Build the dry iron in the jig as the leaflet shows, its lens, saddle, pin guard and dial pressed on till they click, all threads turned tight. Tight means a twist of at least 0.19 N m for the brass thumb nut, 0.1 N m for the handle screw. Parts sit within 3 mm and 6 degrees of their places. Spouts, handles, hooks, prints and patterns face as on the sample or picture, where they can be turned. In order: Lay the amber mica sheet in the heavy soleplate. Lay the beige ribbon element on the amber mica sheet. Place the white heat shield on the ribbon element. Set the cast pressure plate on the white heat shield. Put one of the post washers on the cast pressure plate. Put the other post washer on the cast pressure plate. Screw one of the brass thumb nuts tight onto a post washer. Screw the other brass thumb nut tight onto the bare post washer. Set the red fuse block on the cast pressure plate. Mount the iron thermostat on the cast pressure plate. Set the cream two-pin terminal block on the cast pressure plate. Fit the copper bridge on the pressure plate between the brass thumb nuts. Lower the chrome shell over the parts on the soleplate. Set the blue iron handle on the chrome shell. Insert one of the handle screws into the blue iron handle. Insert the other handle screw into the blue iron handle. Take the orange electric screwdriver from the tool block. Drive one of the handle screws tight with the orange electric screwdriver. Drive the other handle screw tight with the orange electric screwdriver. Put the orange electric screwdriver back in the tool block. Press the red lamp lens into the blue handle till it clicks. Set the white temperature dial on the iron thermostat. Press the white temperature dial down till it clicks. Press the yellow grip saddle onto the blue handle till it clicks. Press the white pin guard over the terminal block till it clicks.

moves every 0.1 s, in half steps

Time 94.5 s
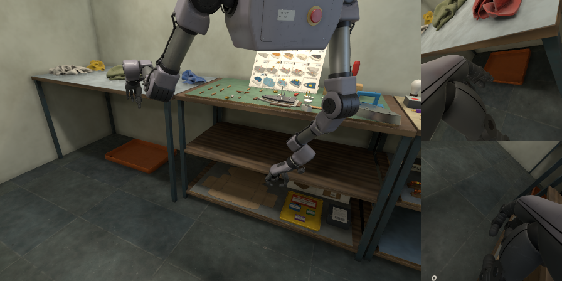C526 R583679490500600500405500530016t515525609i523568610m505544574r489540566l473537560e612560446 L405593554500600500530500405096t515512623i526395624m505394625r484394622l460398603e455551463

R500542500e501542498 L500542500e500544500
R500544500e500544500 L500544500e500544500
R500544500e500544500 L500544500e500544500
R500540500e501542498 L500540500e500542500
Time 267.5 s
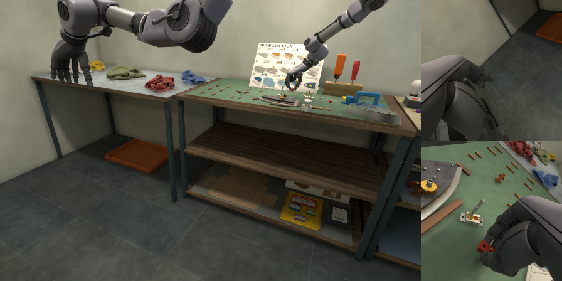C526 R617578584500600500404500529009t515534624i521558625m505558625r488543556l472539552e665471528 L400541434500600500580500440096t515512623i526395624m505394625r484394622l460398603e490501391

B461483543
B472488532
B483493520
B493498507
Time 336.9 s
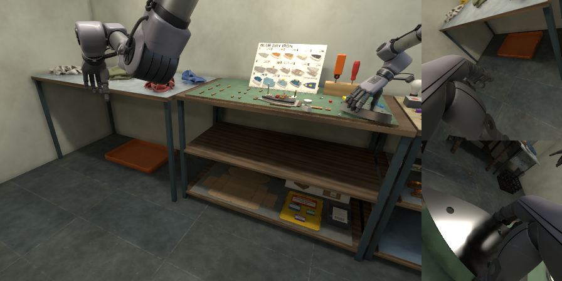C526 R672580502493599516409500459096t515491623i526604625m505604626r484603621l461599605e682487444 L406556459500600500547500411096t515512623i526395624m505394625r484394622l460398603e470516378

R495474517i500489503r500494501
R494468521t501527504i500484503m500489500r500494501l500499501
R492468519i500484503r500494501l501496502
R494476513i500486502r500494501l501495502
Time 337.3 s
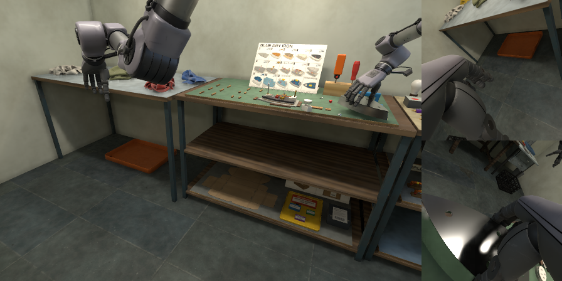C526 R670574506493599516409500459095t514491624i525600626m505602626r484603621l462596606e683483445 L406556459500600500547500411096t515512623i526395624m505394625r484394622l460398603e470516378

R497486510
R499494504t502528504i500488502r500493501
R499496502i500489502r500493501
Ri500488502r500493501
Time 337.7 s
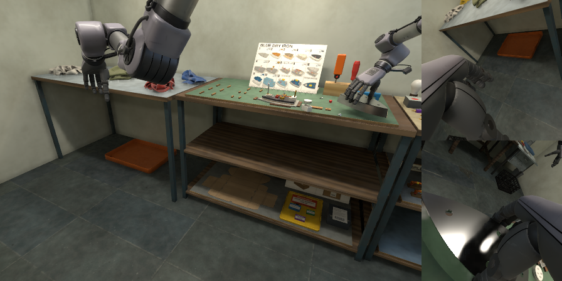C526 R670573507493599516409500459095t516492624i525601625m505602626r484602621l462594607e683482446 L406556459500600500547500411096t515512623i526395624m505394625r484394622l460398603e470516378

Ri500488502r500493501
Rt500528503i500488502r499493502
Ri500488502r499493502
Rt500534503i500484503m500488500r500492502
R501506502498500499500t501553499i499474503m500482500r500490502
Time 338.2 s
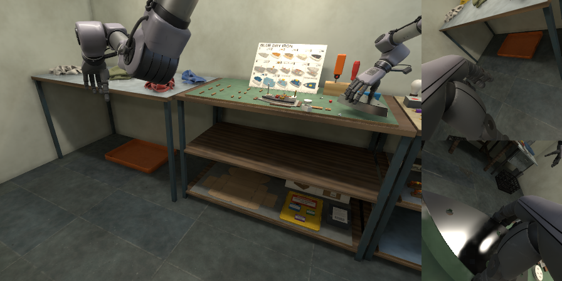C526 R670573507493599516409500459094t516492624i525601625m505603625r484603622l462594607e683482446 L406556459500600500547500411096t515512623i526395624m505394625r484394622l460398603e470516378

R501514504494500498500t502560495i499470502m500479499r500490502
R499520504492500500500t502561495i499469502r500489502
R499520504492500500500t503560495i499469502r500489502
R499520504492500498500i499469502r500488502
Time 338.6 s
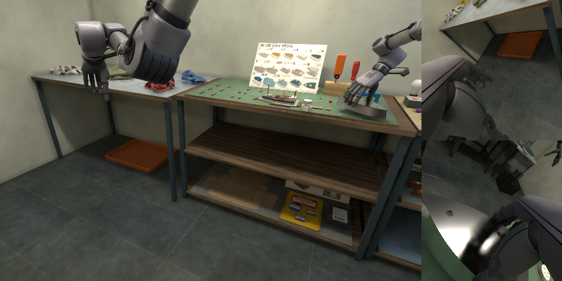C526 R670576507493599511409498459093t514494625i525601625m505603625r484604622l462594607e678489448 L406556459500600500547500411096t515512623i526395624m505394625r484394622l460398603e470516378

R499518504490500497500i499469502m500478500r500488502
R499518504492500498500t504559495i499469502r500488502
R499514504494500498500t505559495i499469502r499488502
Ri499469502r499488502
